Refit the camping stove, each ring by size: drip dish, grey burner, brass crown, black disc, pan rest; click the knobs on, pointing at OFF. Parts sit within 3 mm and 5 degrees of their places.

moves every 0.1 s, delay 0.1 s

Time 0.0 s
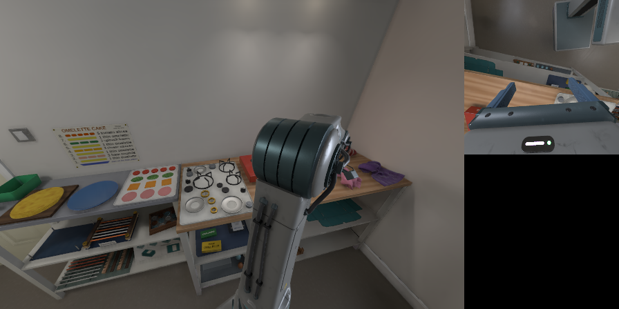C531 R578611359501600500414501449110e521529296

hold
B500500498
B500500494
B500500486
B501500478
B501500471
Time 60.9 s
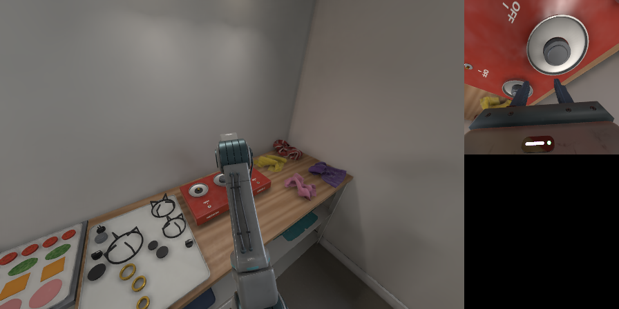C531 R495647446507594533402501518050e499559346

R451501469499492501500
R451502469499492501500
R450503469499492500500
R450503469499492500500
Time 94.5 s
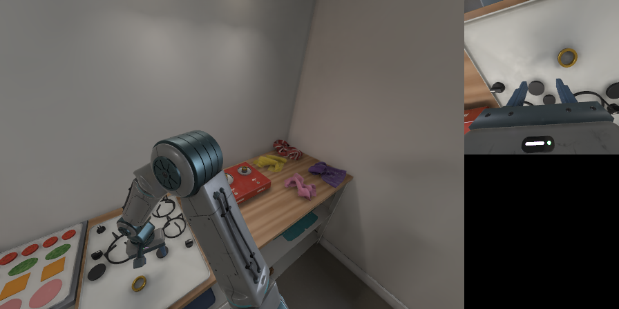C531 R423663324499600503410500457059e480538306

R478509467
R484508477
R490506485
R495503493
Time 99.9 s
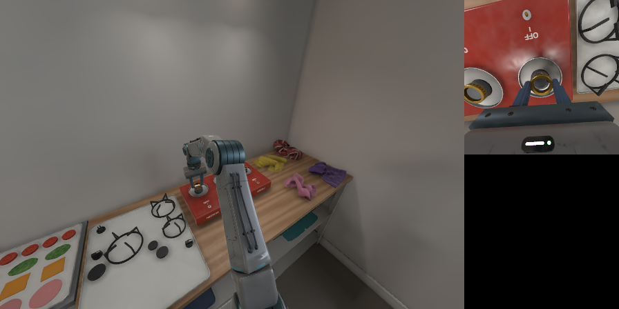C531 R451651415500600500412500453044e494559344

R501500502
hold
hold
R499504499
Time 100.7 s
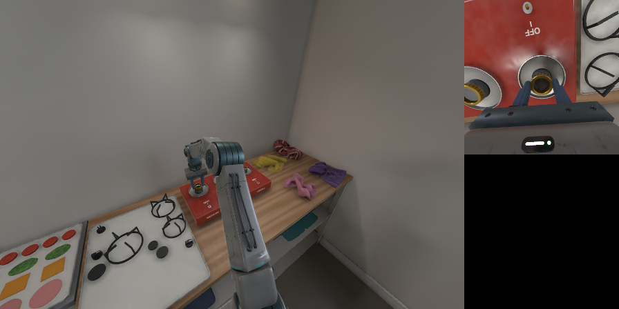C531 R451654416500600500412500453044e493562346

R500505500
hold
hold
hold
R500500499500500500513
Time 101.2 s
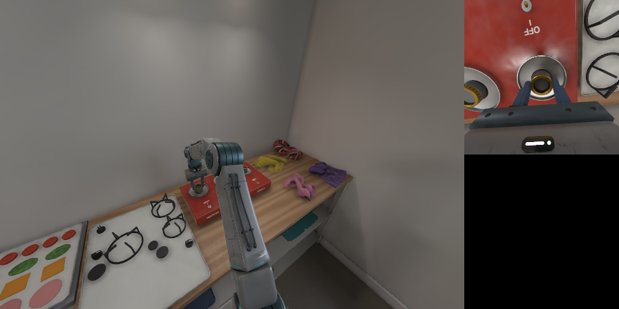C531 R451655416500600500412500453044e493562347

hold
R500500500
hold
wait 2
R500492499
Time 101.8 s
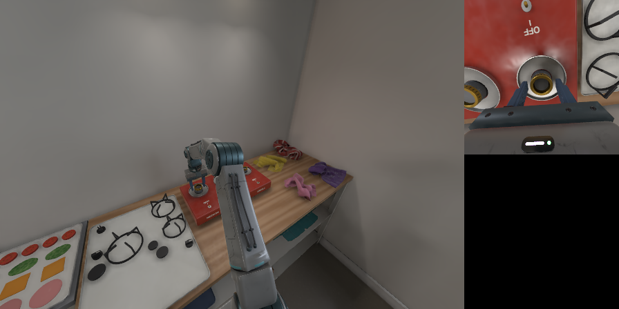C531 R451656416500600500412500453057e493562347

R497484496
R487481484500503500500
R475485471500506500500
R467491462500509500500e488484480
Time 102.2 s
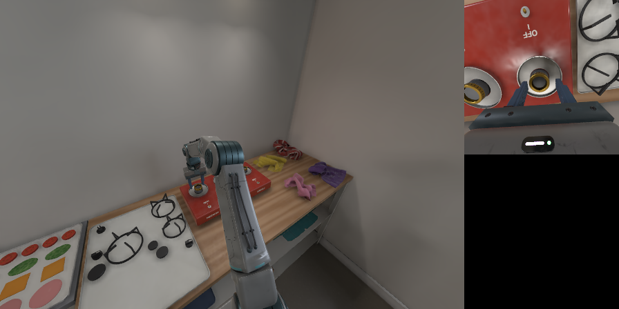C531 R449651413500600500411500454057e492559344

R465495459500511500512e486486480
R464499458500512500500e483488480
R463501457500512500500e481490480
R463503457500512500500e481493481
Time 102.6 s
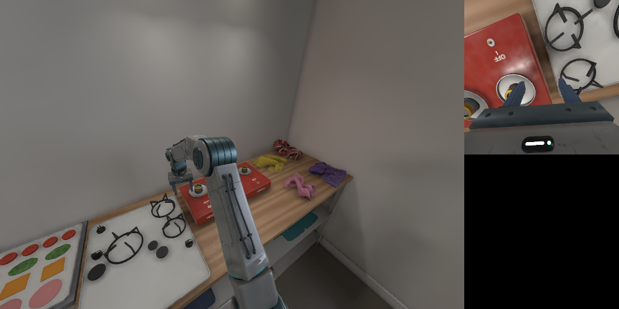C531 R432648394500600501405500470069e484552333

R464503457500512500500e481495482
R463504457500512500500
R463505457500512500500
R464507458500512500500
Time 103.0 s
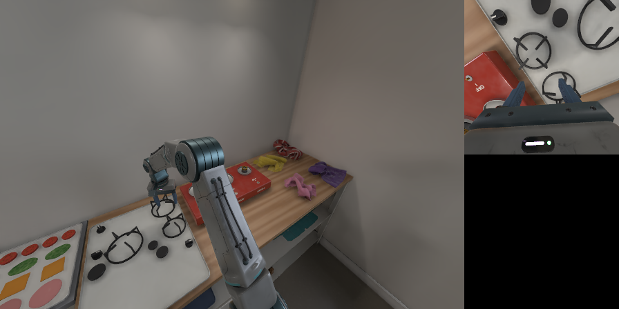C531 R419649379500600501401500485069e478550327

R464507458500512500500
R463507458500511500500
R463508457500511500500
R464509458500512501500
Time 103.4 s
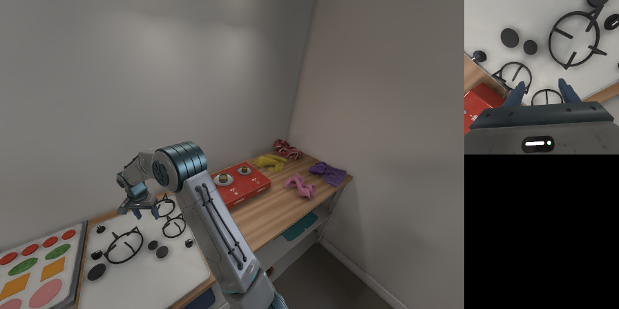C531 R403652361501600501400501502069e468551320

R464510458499512501500
R464511458500512500500
R465512459500512500500
R465514458500512500500
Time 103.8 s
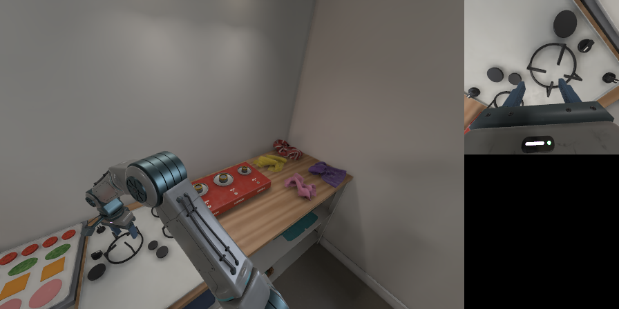C531 R388656343500600501402500520069e458554313

R466515460500511501500
R469516465500509501500
R475516471500507500500e481515490
R484514481500505500500
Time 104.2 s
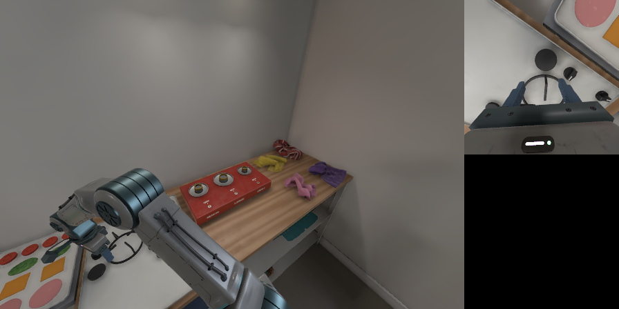C531 R373662326500600501406500535069e447560305

R490511489
R496505494
R499501498
hold
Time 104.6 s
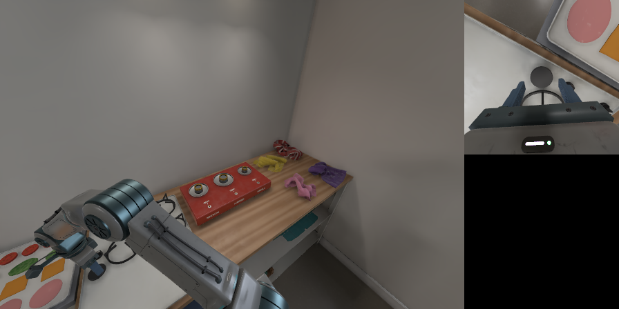C531 R368668320500600501408500539069e443565303

R500500501
R500502501
R500509500
R500516500
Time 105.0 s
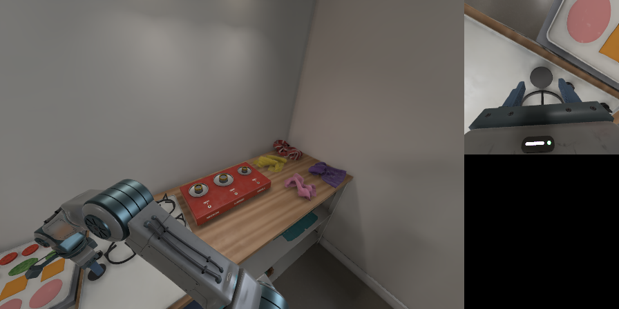C531 R368668321500600501408500539069e442565303

R500518500
R500516500
R501512500
R500508500
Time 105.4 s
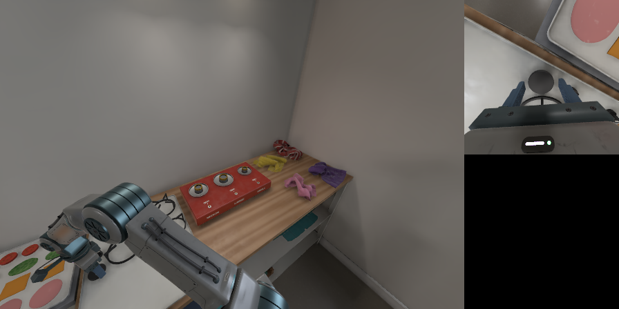C531 R368675320500600501408500539069e440569304

hold
hold
R500500500500500501470
hold
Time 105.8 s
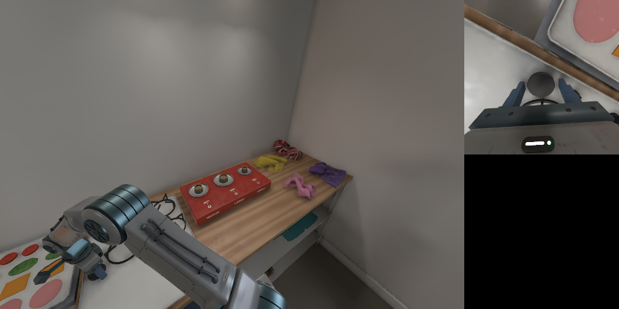C531 R368677320500600501408500539069e440569304

R501500500
hold
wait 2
R500491500
R501480501
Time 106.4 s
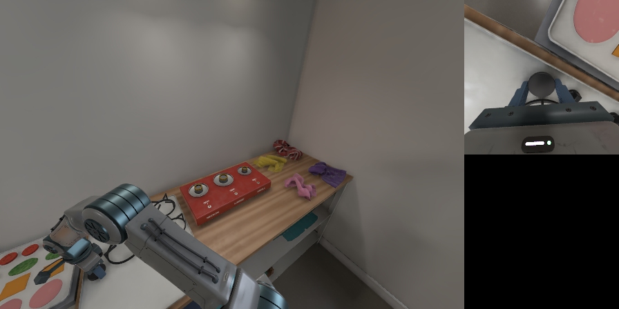C531 R368677320499600501408499539054e440568304

R503466503
R508456507
R514451514
R520452520
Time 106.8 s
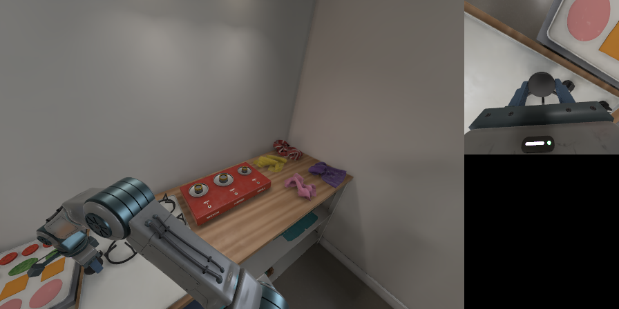C531 R370664322499600501408499539054e445562303

R524456525
R528460528
R531464531
R533467533500499499500
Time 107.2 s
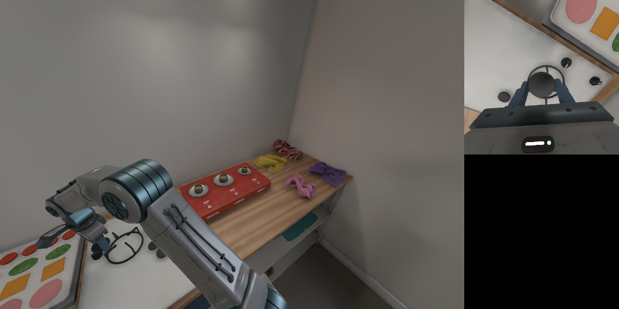C531 R379646332499600501408499539054e456552305

R534470535
R535473536
R537476537
R538479537
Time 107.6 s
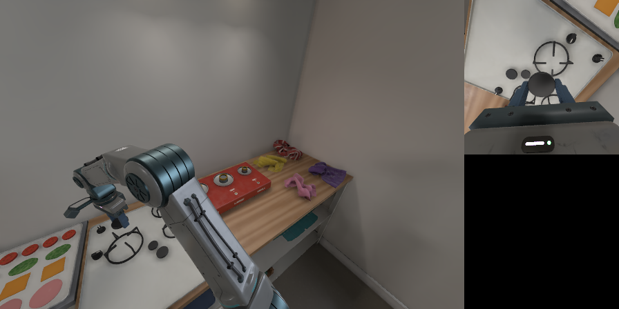C531 R394633346500600501408499538054e467545307

R537481538e523493510
R537483539
R538485539
R539486539
